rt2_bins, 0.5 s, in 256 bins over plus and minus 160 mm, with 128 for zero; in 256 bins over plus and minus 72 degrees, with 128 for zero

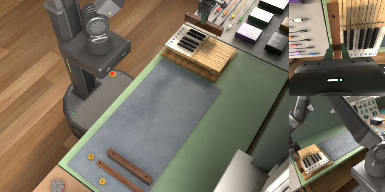R 438 414 133, 0 0 -100, 1 -100 0, 26. Base. Camera 918 -766 1258, -33 45 -83, 81 59 -1

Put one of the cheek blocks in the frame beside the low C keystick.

0 127 127 120 128 128 128 255 128 128 128
